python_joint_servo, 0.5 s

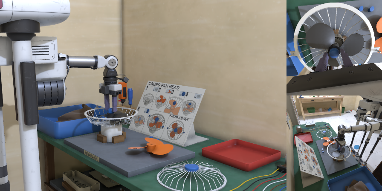R joints -82 101 92 97 79 86 -23, 681 289 178, 1 0 -100, 15 -99 0, 40. Torso joints 668. Base. Camera -232 -1105 530, 61 77 -17, 78 -62 0
arm.servo_j([-1.436, 1.761, 1.604, 1.699, 1.387, 1.506, -0.403])
arm.gripper.move(0.040)
torso.move(0.668)
base.move(0.000, 0.000, 0.000)

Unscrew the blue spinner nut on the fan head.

arm.servo_j([-1.439, 1.712, 1.561, 1.700, 1.432, 1.552, 0.726])
